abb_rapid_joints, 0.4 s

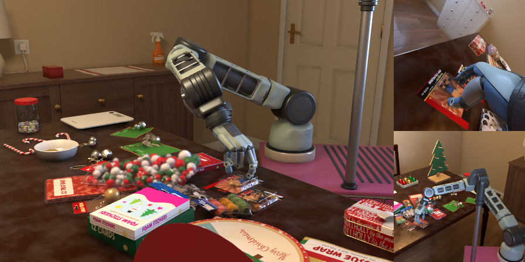R joints -24 65 81 87 -39 55 -46, 447 600 31, -1 0 -100, -81 59 1, 40, tips 12 13 104, 20 66 106, 5 66 105, -8 34 56, -18 33 50. Camera 441 1573 387, 10 -96 -26, -99 -11 1
MoveAbsJ [-24.3,65.4,81.4,86.9,-38.7,54.9,-45.9], vmax, fine, tool0;
g_MoveTo 40.3;
Set_thumb [12.4,12.8,104.4];
Set_index [19.8,65.6,105.5];
Set_middle [5.2,65.7,105.1];
Set_ring [-8.0,33.5,55.7];
Set_little [-18.2,32.9,49.6];

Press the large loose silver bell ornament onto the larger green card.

MoveAbsJ [-21.0,62.6,84.6,84.9,-36.0,57.4,-44.6], vmax, fine, tool0;
g_MoveTo 35.1;
Set_thumb [12.5,17.7,104.0];
Set_index [19.8,63.6,105.5];
Set_middle [5.2,65.8,104.5];
Set_ring [-8.1,33.5,55.1];
Set_little [-17.7,33.1,49.0];
